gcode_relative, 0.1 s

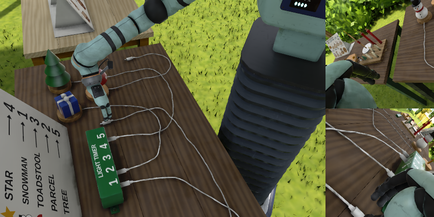R 344 -528 51, 0 0 -100, 66 75 0, 22, tips 13 22 104, 20 56 105, 6 57 105. L 393 209 308, 0 0 -100, -100 0 0, 81, tips 13 10 103, 18 -89 104, 3 -90 105. Base. Camera 855 -113 777, -63 -25 -74, -40 92 3

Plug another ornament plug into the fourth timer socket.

T1 G91 G1 X-0.9 Y0.5 Z-9.3 A0.1 B0.1 C-0.3 S21.7
